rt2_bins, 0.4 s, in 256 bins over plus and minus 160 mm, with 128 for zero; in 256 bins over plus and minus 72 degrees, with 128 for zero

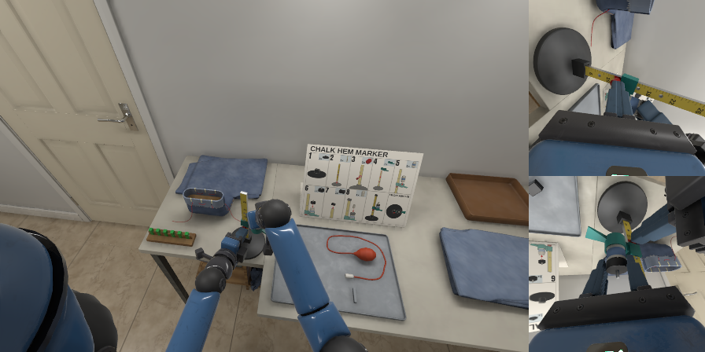R 538 182 985, 42 35 -84, -57 82 5, 36. L 509 227 930, 93 -2 -36, 36 -3 93, 0. Base. Camera 103 22 1671, 66 21 -72, 30 -95 0

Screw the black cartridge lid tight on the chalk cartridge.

0 128 127 141 128 128 128 117 128 128 128 128 128 128 255 128 128 128
